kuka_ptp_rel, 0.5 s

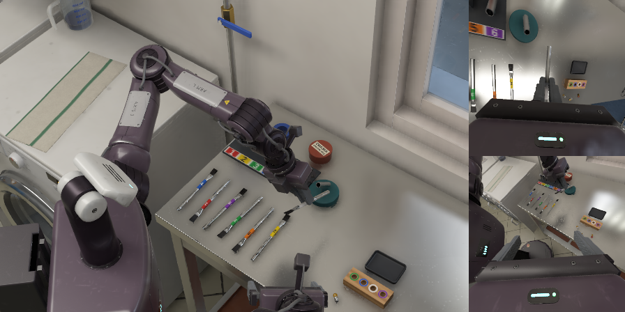R joints 109 62 -72 119 -65 47 -88, 384 -72 321, -7 74 -67, 99 -5 -16, 110. L joints 135 70 -124 123 -70 3 13, 482 270 141, 39 -12 -91, 70 -61 38, 7. Torso joints 668. Camera 310 -847 1612, 1 65 -76, 99 -9 -7

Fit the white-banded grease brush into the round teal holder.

R: PTP_REL {A1 -0.01, A2 -0.05, A3 -0.03, A4 -0.06, A5 -0.02, A6 -0.01, A7 -0.04}
L: PTP_REL {A1 0.23, A2 9.26, A3 1.72, A4 -7.87, A5 -2.20, A6 13.10, A7 -0.97}
L: GRIP(0.4)
